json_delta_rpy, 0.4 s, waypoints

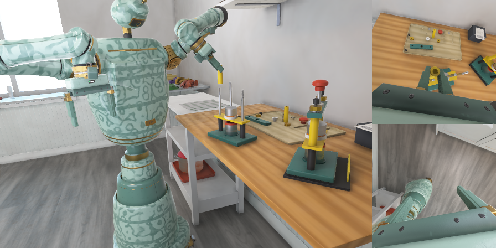R 326 -335 1080, 1 0 -100, 0 -100 0, 110. L 401 208 1172, 38 52 -76, 81 -58 0, 19. Base. Camera 1011 -642 1241, -67 68 -28, 73 68 -7

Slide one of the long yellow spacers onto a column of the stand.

{"right": {"position": {"x": 0.1, "y": 0.1, "z": 0.0}}, "left": {"position": {"x": 5.3, "y": -15.4, "z": -13.8}, "grip": 0.11}, "base": {"forward": 0.1, "left": -0.1, "turn_left": 0.0}}
